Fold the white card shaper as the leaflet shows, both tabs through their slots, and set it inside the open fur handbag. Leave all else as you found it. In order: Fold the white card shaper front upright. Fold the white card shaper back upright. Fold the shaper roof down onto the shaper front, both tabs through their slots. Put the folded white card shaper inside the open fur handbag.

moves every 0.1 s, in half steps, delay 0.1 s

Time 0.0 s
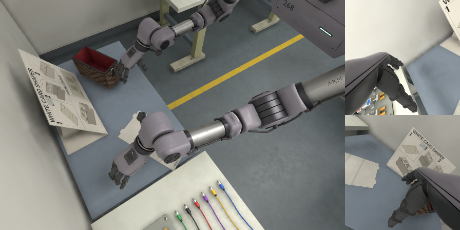C561 R463693412500600500417500445096t515488623i526605624m505606625r484606622l460602603e554643464 L471678303500600500583500555096t515512623i526395624m505394625r484394622l460398603e573629331

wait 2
Lr501511501l500502501
Lr504542494l505524507
Lr505563467l511553495
Lr504552447l512561467
Lr501524456l507540453
Lr500505478l502512465
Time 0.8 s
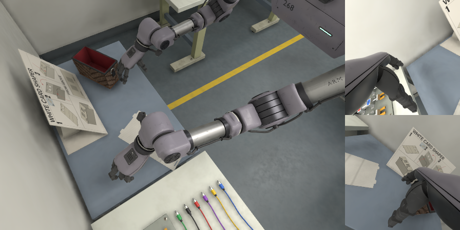C561 R463693412500600500417500445096t515488623i526605624m505606625r484606622l460602603e554643464 L471677303500600500583500555096t515512623i526395624m505394625r489456592l471451599e573629331

Lr500501493l499499484
Lr500500495l500499494
R497500487497504505500 L487504477495488503500l500500496
R494500470491512514500 L468512442486470509500
R492498455485518521500 L462514416478460514500
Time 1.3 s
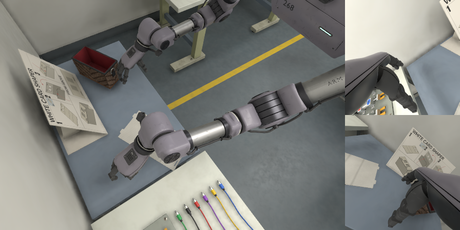C561 R463693411499600499416499446096t515488623i526605624m505606625r484606622l460602603e555643463 L470678302499600499582501558096t515512623i526395624m505394625r489460567l473463560e572628330

R492496453485518523500 L468516413475458519500
R491494457486516524500 L480514424474466523500
R493492459487516522500 L487512438474474525500
R495490460487514522500 L495510448476482525500
R493490457487512522500 L498506456475490527500
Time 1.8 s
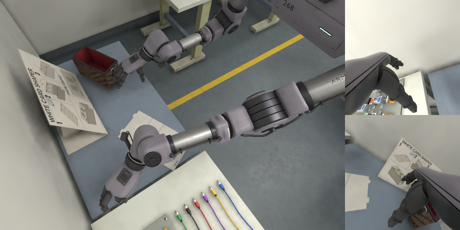C561 R460692399479597488411476460096t515488623i526605624m505606625r484606622l460602603e564649451 L463681281486596477558527577096t515512623i526395624m505394625r489460566l473463560e563617322

R493488457487508522500 L502508464477494528500
R494486456487506520500 L503504470480500526500
R494484454488504518500 L501500476482504525500
R494486452488502518500 L505502479484508525500
R495486448490500518500 L502500484486512526500
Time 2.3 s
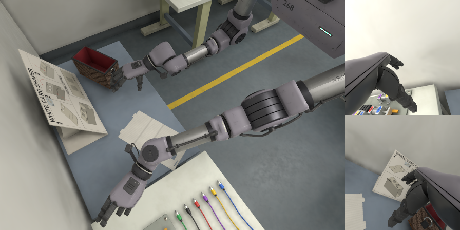C561 R458688387461590480415456471096t515488623i526605624m505606625r484606622l460602603e570652439 L462682270466585459545553572096t515512623i526395624m505394625r489460566l473463560e563616322

R496484446490496518500 L503500488488514524500
R495484441488492516500 L502496492491516523500
R493484441489490514500 L506498493491516521500
R495484439489486512500 L507496495492518519500
R493482439491484512500 L505494497494520517500e512514503
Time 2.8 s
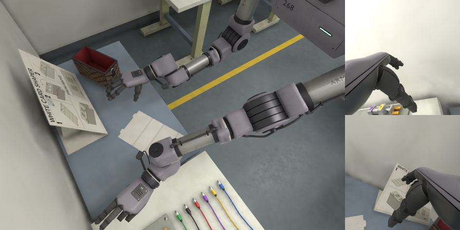C561 R456684373449581470424442472096t515488623i526605624m505606625r484606622l460602603e570652430 L462682267444571457541568560096t515512623i526395624m505394625r489460566l473463560e566620323

R495482439491482512500e475500484 L506494499495522515500
R495484439492482508500e469498491 L508494500495522513500
R495484439494480507500 L510494502497522512500
R495482439494478507500 L512490503498520510500
R496482438495476505500 L514490503498520508500
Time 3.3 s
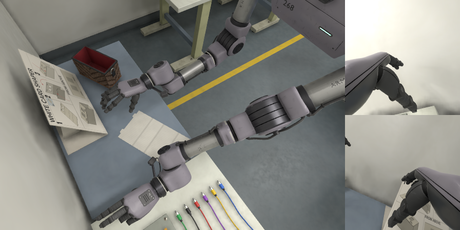C561 R455679356448573457434433466096t515488623i526605624m505606625r484606622l460602603e564652425 L463680268429562467543576549096t515512623i526395624m505394625r489460566l473463560e569624323

R497482440497474503500 L518490504496522507500
R495480439497474503500 L518486504497522505500
R495478439500476502500 L520484504497520503500
R497478440502474500500 L521484507498520502500
R497476440502474500500 L523484507496520501500
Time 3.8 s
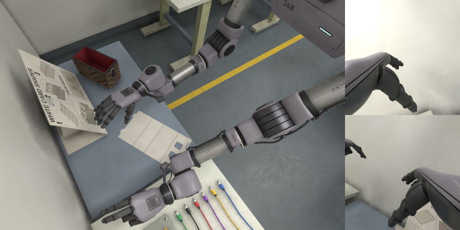C561 R454674339456570444446430454096t515488623i526605624m505606625r484606622l460602603e554650420 L467677269421558479548579539096t515512623i526395624m505394625r489460566l473463560e577632324

R499476440504474499500 L523480507496520501500
R500476438507474497500 L526480510496520499500
R499476440509474498500 L528478512494520499500
R499474440509476496500 L529476515493518496500
R501474443511478496500 L531476517493518494500
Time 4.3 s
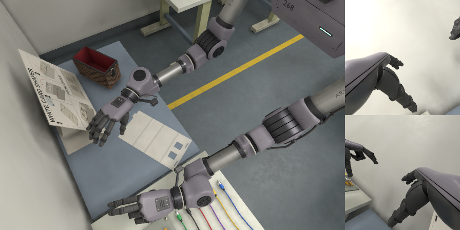C561 R454668323470574439458433439096t515488623i526605624m505606625r484606622l460602603e541646413 L474672272419558491554580526096t515512623i526395624m505394625r489460566l473463560e588639323

R501474441513478495500 L532474522493518494500
R501474443517480496500 L534472524494518492500
R500474447518484494500 L535472526492518490500
R499474449518486494500 L536474531492518488500
R499474449520486494500 L537474535492518488500
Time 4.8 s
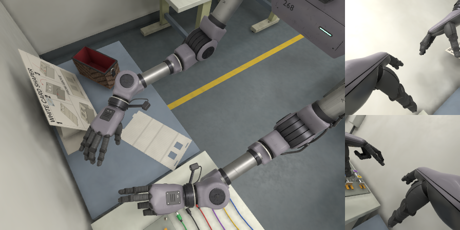C561 R455662308484582446467444424096t515488623i526605624m505606625r484606622l460602603e530638404 L482665278423564498563577512096t515512623i526395624m505394625r489460566l473463560e600645322

R501474449522488495500 L539472537493516486500
R503474449522492495500 L541472538491514484500
R505474452522494495500 L542472540492512480500
R505472452524496495500 L544472541493510478500
R507468452524496495500 L546468541496504474500
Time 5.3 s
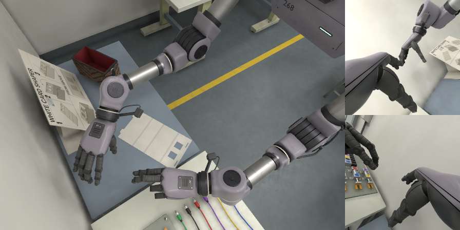C561 R456656296493592461472461412096t515488623i526605624m505606625r484606622l460602603e521626392 L493659288433574502574567498096t515512623i526395624m505394625r489460566l473463560e612648321

R508468455526498496500 L549466538498498473500
R510470455525500497500 L549458536502492474500
R512468456527502500500 L552452532504484472500
R511476470518502500500 L540462521505484479500
R507486487 L520480511
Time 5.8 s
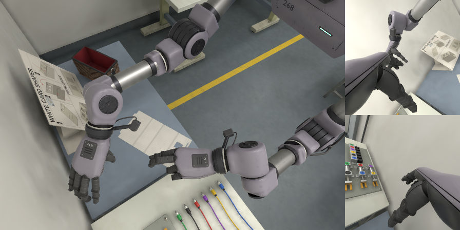C561 R459649285496598483472482406096t515488623i526605624m505606625r484606622l460602603e515610379 L506650297452588498588548501096t515512623i526395624m505394625r489460566l473463560e619650322

R502498498502500498500
L500498500500500500500
hold
hold
hold
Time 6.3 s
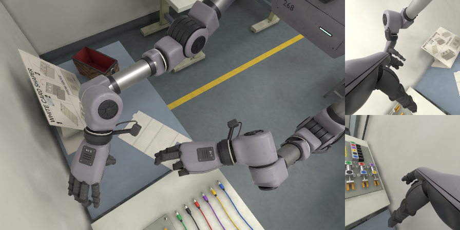C561 R460647283496599487472486405096t515488623i526605624m505606625r484606622l460602603e514606376 L509647298456590497590544506096t515512623i526395624m505394625r489460566l473463560e619650323

B498497500
B491491501
R499502504 B482482502
B472472502
B465464503
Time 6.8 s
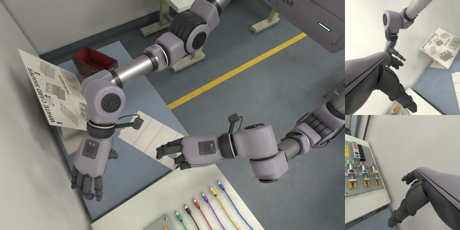C561 R461647289497599487472486405096t515488623i526605624m505606625r484606622l460602603e515606381 L511647304456590497590544506096t515512623i526395624m505394625r489460566l473463560e620650328

B459458503
B456454504
B454452504
B454452504
B455453504
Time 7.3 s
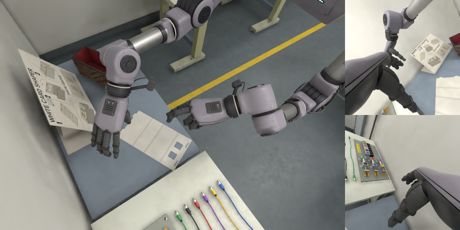C561 R468647318497599487473486405096t515488623i526605624m505606625r484606622l460602603e521606409 L517647334456590496590544507096t515512623i526395624m505394625r489460566l473463560e626650357

B459458503
B466464503
B474473502
B482481502
B490490501
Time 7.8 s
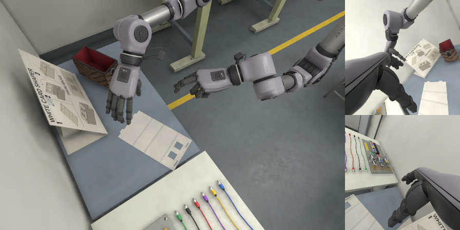C561 R473647343497599487474486404096t515488623i526605624m505606625r484606622l460602603e526607436 L522647359456590496589544508096t515512623i526395624m505394625r489460566l473463560e632650386

hold
hold
hold
R500500500
hold
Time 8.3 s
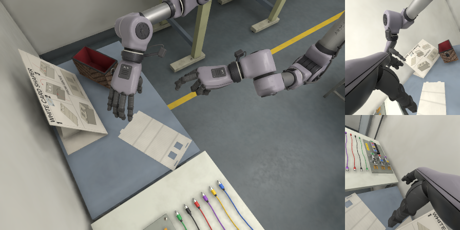C561 R474647345497599487474486404096t515488623i526605624m505606625r484606622l460602603e526606440 L523647361456590496589544508096t515512623i526395624m505394625r489460566l473463560e632650389

hold
R500502500
R500506500 L500506500
R500514500e500514500 L500514500e500514500
R500524500e500528500 L500524500e500526500
R500534500e500538500 L500534500e498538500
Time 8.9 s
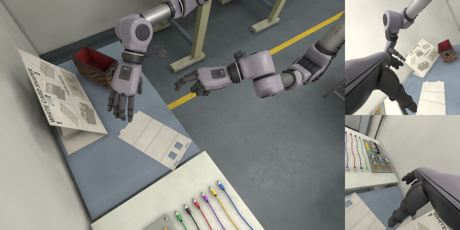C561 R474649345497599487474486404096t515488623i526605624m505606625r484606622l460602603e526607440 L523649361456590496589544508096t515512623i526395624m505394625r489460566l473463560e633651389

R500540500e500542500 L500540500e500542500
R500548500e500546500 L500548500e502546500
R500554500e500546500 L500554500e503546503
R500552500e500544500 L500552500e503544503
R500550500e500544500 L500550500e503544503
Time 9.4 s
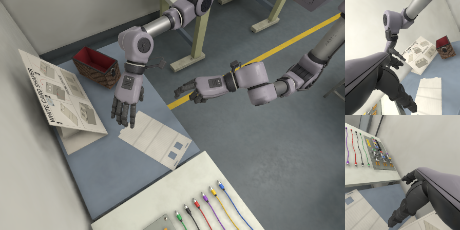C561 R474661345497599487474486404096t515488623i526605624m505606625r484606622l460602603e526618440 L523661361456590496589544508096t515512623i526395624m505394625r489460566l473463560e633662389

R500542500e500544500 L500542500e500542500
R500540500e500544500 L500542500e500542500
R500542500e500544500 L500544500e500544500
R500542500e500544500 L500542500e500544500
R500546500e500544500 L500544500e500544500
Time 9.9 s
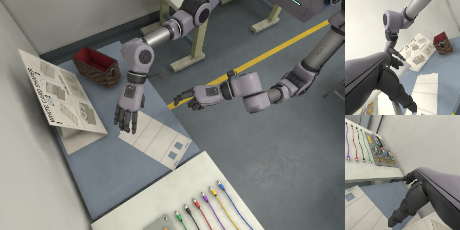C561 R474672345497599487474486404096t515488623i526605624m505606625r484606622l460602603e526629440 L523673361456590496589544508096t515512623i526395624m505394625r489460566l473463560e633673390

R500540500e500542500 L500540500e500542500
R500544500e500544500 L500546500e501544502
R500544500e500544500 L502544500e500544500
R500546500e500544500 L500544500e500544500
R500542500e500544500 L500542500e498544500
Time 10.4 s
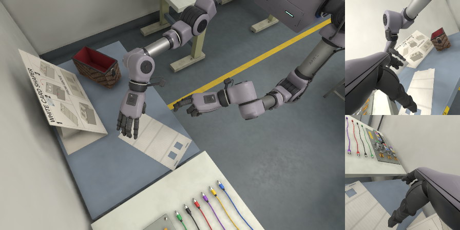C561 R474684345497599487474486404096t515488623i526605624m505606625r484606622l460602603e526640440 L523684361456590496589544508096t515512623i526395624m505394625r489460566l473463560e633684390

R500542500e500544500 L500542500e500544500
R500544500e500544500 L500542500e500544500
R500546500e500546500 L500546500e500546500
R500544500e500546500 L500546500e500546500
R500546500e500546500 L500546500e500546500
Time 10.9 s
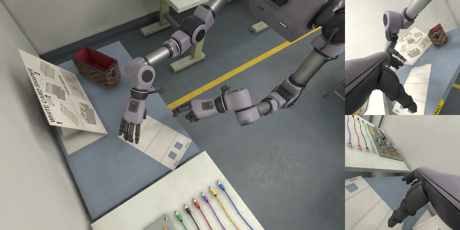C561 R474695345497599487474486404096t515488623i526605624m505606625r484606622l460602603e526652440 L523696361456590496589544508096t515512623i526395624m505394625r489460566l473463560e633696390

R500546500e500544500 L500546500e500544500
R500542500e500542500 L500542500e500542500
R500542500e500544500 L500544500e500542500
R500540500e500542500 L500540500e500542500
R500542500e500544500 L500542500e500544500
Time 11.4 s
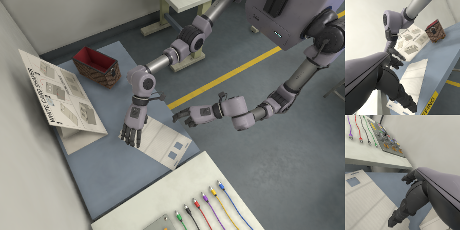C561 R474707345497599487474486404096t515488623i526605624m505606625r484606622l460602603e526663440 L523707361456590496589544508096t515512623i526395624m505394625r489460566l473463560e633707390

R500540500e500544500 L500540500e498544500
R500534500e500544500 L500534500e497544497
R500524500e500536500 L500524500e497534497
R500516500e500522500 L500516500e499522498
hold
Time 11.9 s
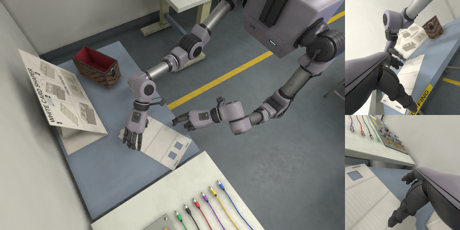C561 R474715345497599487474486404096t515488623i526605624m505606625r484606622l460602603e526674440 L523716361456590496589544508096t515512623i526395624m505394625r489460566l473463560e632718389

hold
hold
R500542502 L496528501
R497576503 L493552502
R499578506 L497566505
R501548502 L500560502
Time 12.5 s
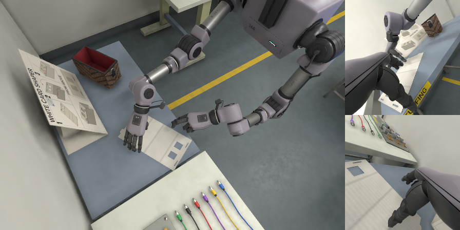C561 R474723345497599487474486404096t515488623i526605624m505606625r484606622l460602603e526675440 L522721361456590496589544508096t515512623i526395624m505394625r489460566l473463560e633719391

R516522508 L499538496
R534508519 L498514493
R548508531 L499502496
R549508535 L500502498
R537508542t502500500 L501502502
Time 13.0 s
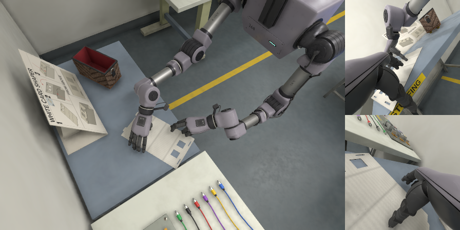C561 R479729348496599487474486404096t514488623i526605624m505606625r484606622l460602603e532685443 L521729360456590496589544508096t515512623i526395624m505394625r489460566l473463560e635720393

R526508552 L504500509
R522508568 L508500518
R526510583 L511502523
R531510590 L512500526
R535510589t501498499 L512500526
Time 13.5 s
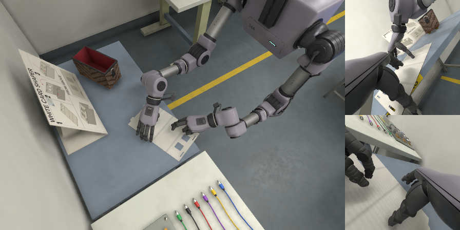C561 R485728362496599487474486404096t515489623i526605624m505606625r484606622l460602603e541700453 L523729363456590496589544508096t515512623i526395624m505394625r489460566l473463560e636720395

R533510574t501497499 L509500521
R527510554 L506502516
R517510531
R509508515
R505508505
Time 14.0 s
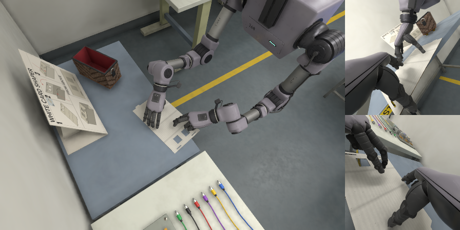C561 R492729378497599487474487404096t516487622i526605624m505606625r484606622l460602603e548709464 L524729368456590496589544508096t515512623i526395624m505394625r489460566l473463560e637721400

hold
Rt500501500
Rt500502500
hold
Rt500503501
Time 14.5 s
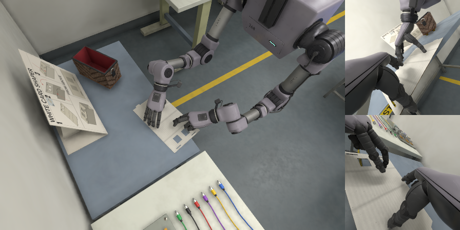C561 R492729378497599487474487404096t515486622i526605624m505606625r484606622l460602603e548709464 L524729368456590496589544508096t515512623i526395624m505394625r489460566l473463560e637721400

Rt501504501
Rt501506501
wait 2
Rt500505501
hold
Rt500505502
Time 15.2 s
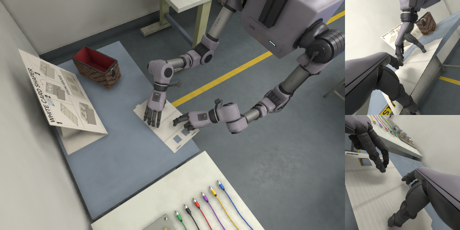C561 R492729379497599488475488404096t516488622i526605624m505606625r484606622l460602603e548709464 L524729368456590496589544508096t515512623i526395624m505394625r489460566l473463560e637721400

hold
R502502500 L505496503
R502484500t500505501 L521476514
R502462500 L532454521
R500444500t499499500 L525434517
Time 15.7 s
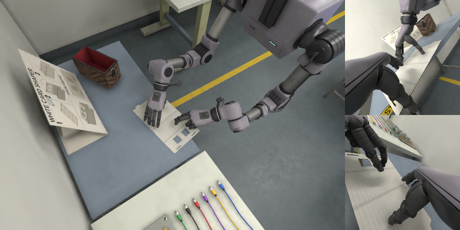C561 R492727379497599487474487404096t516492624i526605624m505606625r484606622l460602603e548709464 L527726369456590496589544508096t515512623i526395624m505394625r489460566l473463560e638721401

R500448500t499496500 L507432506
R498466500 L498452500
Rt500498500
hold
hold
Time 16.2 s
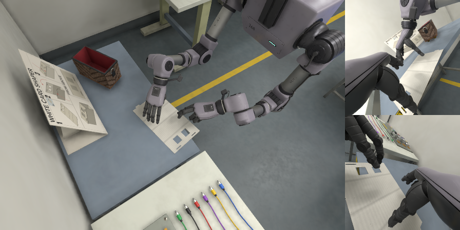C561 R492718379497599487474486404096t515488623i526605624m505606625r484606622l460602603e545707463 L529715371456590496589544508096t515512623i526395624m505394625r489460566l473463560e637721400

R468500512500508500500 L492510498
R433498526500516502500 L485518494
R417496535500522502500 L484522496
R423502534500522500500 L488524497
R447530522500516500500 L496528499500500498500
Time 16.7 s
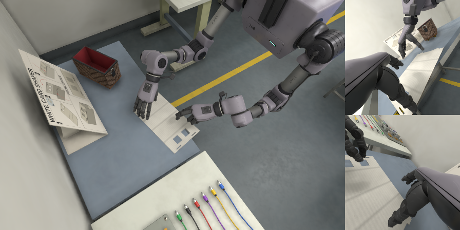C561 R479718384495599487464486408096t515488623i526605624m505606625r484606622l460602603e539706467 L527718370456590496589544508096t515512623i526395624m505394625r489460566l473463560e636720400

R472558512 L500532498
R493562504 L502542500
R501546504 L500552498
R511522515 L495536495
R520508528500502500500 L490514489
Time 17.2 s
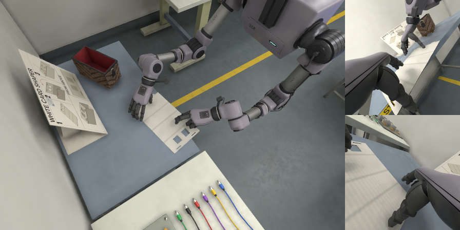C561 R474728386494599487459486410096t515488623i526605624m505606625r484606622l460602603e537706471 L526729370457590496590543508096t515512623i526395624m505394625r489460566l473463560e638721402

R531508541 L494502490
R534508544500500500500 L499500496
R525508531t501498500
hold
hold
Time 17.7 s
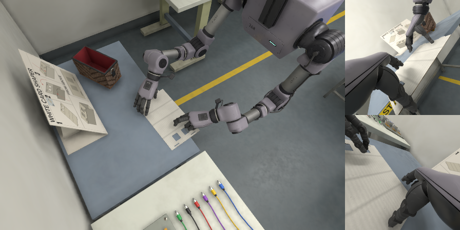C561 R480729394494599488459486410096t514488623i526605624m505606625r484606622l460602603e542710478 L525729368457590496590543508096t515512623i526395624m505394625r489460566l473463560e637721400

hold
R511472515492498500500t501504501i500499500m500498500r500498500l500499501 L531492516499504504500t500498501i500501501m500502500
R519442530483494502500t500508502i500495501m500495500r500495500l501496502 L557486527498506510500t500495501i500505501m500505500
R534440544474490504500t500511502i499492501m500492500r501492500l501494503 L565494527496510516500t500492501i499508501m500508500
R546458553470486505500t500512501i499490501m500490500r501490500l502493503 L555506518495512519500t500490501i499509500m500510500
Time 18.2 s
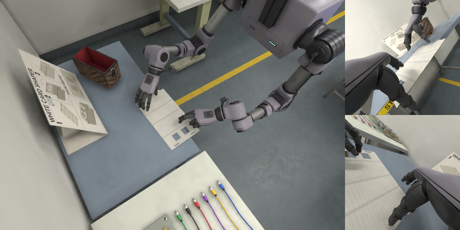C561 R482721398493598480461479410095t515492624i526602625m505603625r484603622l461599605e541711482 L532727371453588496588548505095t515509624i525400626m505397625r489460566l473463560e643721402

R552470556465482508500t500509500i499490500m500489500r501489500l501494503 L542510506494512523500t500490500i499506499m500511500
R555482553465482510500i499490500m500489500r501489500l501494502 L529510499494508523500t500489500m500511500
R553492551466482510500i499490500m500489500r501489500l501494502 L519510497495506521500t500489500i500504499m500511500
R551498544466484512500t500501498i499489500m500489500r501489500l502492502 L514508495495506519500t500489500i499507499m500511500
R544506540464488512500t500504499i499489500m500489500r501489500l502491501 L510506494497506522500t500489500i499509500m500511500
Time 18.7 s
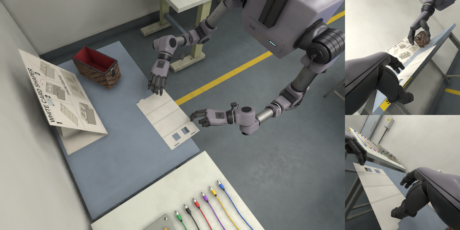C561 R495715410491587451477451416067t515504625i524586626m505586625r486586622l463589609e549714508 L540729372436577497577564495066t515493624i524410626m505414625r489460566l473463560e658720405

R537512534464494512500t500508500i499489500m500488500r501489500l502490500 L510506494497506522500t500489500i499510500m500512500
R529520532466498510500t500510500i499490500m500488500r501489500l502490500 L511506497497504522500t500490500i499511500m500512500
R522524526467502508500t500511500i499495500m500495500r500495500l502490500 L511504499497504522500t500491500i499511500m500505500
R515528522467506508500t500511500i500495500m500495500r500495500l501494500 L511506499498502524500t500498500i499510500m500504500
R512532519467508508500t500511500l501495500 L513508497497502526500t500498500i500505500m500502500
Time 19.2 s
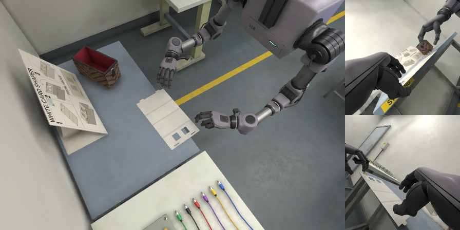C561 R503718418486567427485426434041t515516624i523572626m505571625r487571622l466574609e567716520 L542729372422563499563577490035t515478624i523426626m505429625r489460566l473463560e660719410

R511532515467510508500t500508499i499492499m500495499 L515510498499500529500t500498499m500503499
R510532511467512508500t500499500i500499500m500499500l500499500 L513510497498498531500t501484496i500506498m500508497r500500498l500499498
R506530508465514510500t499500500l500499500 L511510497498494532500t499499500i500501500m500501500r500500499l500499500
R504528507466514512500t500501500 L511510497498492532500t500495499i500504499m500502500l500500499
R502526507466516512500 L511512499498490532500t499506502i500498501m500496502r500500501l500500501
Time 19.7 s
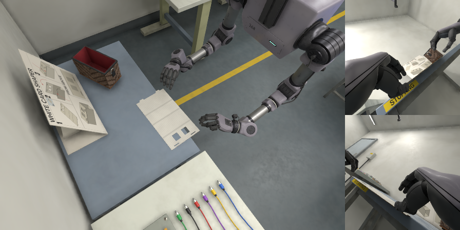C561 R505725421474541413486409461031t515522624i522568626m505568625r487569622l467571609e584719513 L546731371408540497540591489022t515470623i522432625m505434624r489460565l473462559e658719416

R503524505468516512500t500502500 L509512498498488532500
R500526506469518515500 L509512498500486531500l500500501
R500528506469520515500 L506510500500484531500
R500530508471522515500 L506510501499482529500t500501500
R499530510475522516500 L505510503499482527500
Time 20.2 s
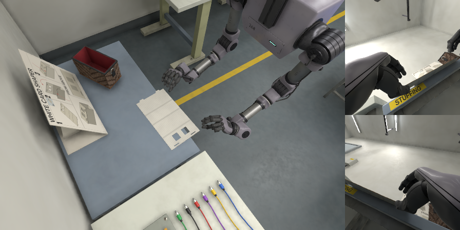C561 R505731423456511411494401491029t515525624i522569626m505568625r487569622l467570609e590720501 L548733370402512485513599492028t515474624i522431625m505431625r489460566l473462560e652719420

R500520506487514511500 L504506501500488515500
hold
R500500500500500500500
R500500500 L502502500500500500500
hold
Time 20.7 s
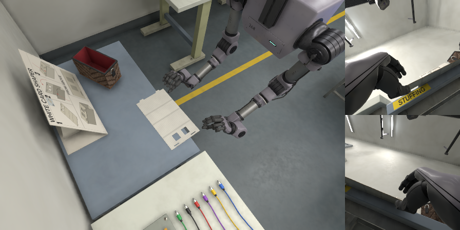C561 R505734424449500414500400500029t515525624i522569626m505568625r487569622l467570609e589721495 L549734370403503478505600493028t515475624i522431625m505431625r489460566l473462560e647719422

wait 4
R500500498
hold
hold
hold
R475498483t500501500i500497500m500498500r500498500l500498500
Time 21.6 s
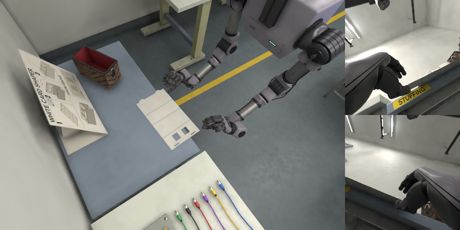C561 R505734424449500414500400500029t515525624i522569626m505568625r487569622l467570609e588721495 L549734370403503478505600493028t515475624i522431625m505431625r489460566l473462560e647719422

R453498467t500505500i499494500m500495500r500495500l501495500
R450496462498500500500i499494500m500495500r500495500
R465500475t500504500i499493500m500495500r500495500l501495500 L496498499
R486502488t500504500i499493500m500495500r500495500l501495500
R496502499t500504500i499493500m500495500r500495500l501495500
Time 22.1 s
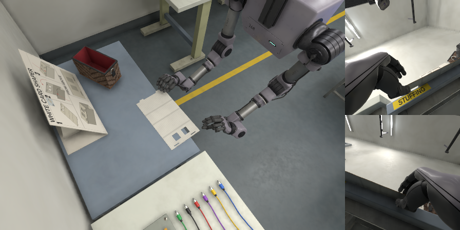C561 R496733417449499414500400501019t515529624i522562626m505563625r488564622l468565609e580721489 L548734370403503478505600492028t515475624i522431625m505431625r489460566l473462560e647719422

Rt500504500i499493499m500495500r500495500l501495500
Rt500504500i499493499m500495500r500494500l501495500
Rt500504500m500495500r500494500l501495500
Rt500504500m500495500r501494500l501495500
R502500500t500505500m500495500r500495500l501495500
